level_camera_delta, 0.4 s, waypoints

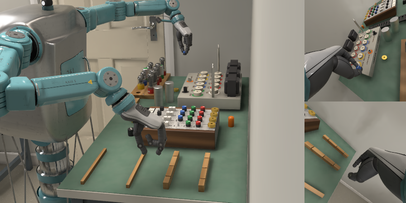R -32 510 969, 0 100 0, 97 0 -23, 12, tips 15 28 124, 15 66 125, 6 44 75. L 129 472 1897, 0 100 0, -60 0 80, 3, tips 16 -34 124, 16 -60 125, 6 -44 63. Base. Camera 643, -2 36 93, 100 6 0

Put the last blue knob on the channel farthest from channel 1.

R500500499500500500499t500500500i500500500m500500500 L500499499500500500497t502488496i502511496m500500500 B432410499
